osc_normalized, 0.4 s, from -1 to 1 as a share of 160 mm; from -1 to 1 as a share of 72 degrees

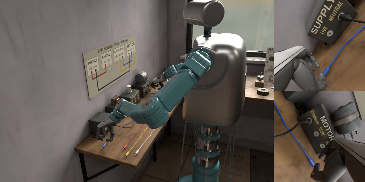R 458 -350 28, 17 -33 -93, 98 10 14, 7, tips 18 31 107, 18 63 108, 7 43 74. L 462 408 28, -4 34 -94, -99 -11 0, 7, tips 18 -31 106, 18 -63 108, 6 -44 74. Base. Camera -126 1177 699, 41 -83 -38, -90 -43 -5

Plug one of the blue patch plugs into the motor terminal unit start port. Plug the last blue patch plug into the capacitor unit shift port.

[0.033, 0.027, -0.134, 0.001, -0.003, 0.010, 0.86, 0.000, 0.000, 0.000, 0.000, 0.000, 0.000, 0.000, 0.000, 0.000, 0.022, 0.010, -0.128, 0.002, -0.003, 0.051, 0.85, 0.000, 0.000, 0.000, 0.000, 0.000, 0.000, 0.000, 0.000, 0.000, 0.000, 0.000, 0.000]
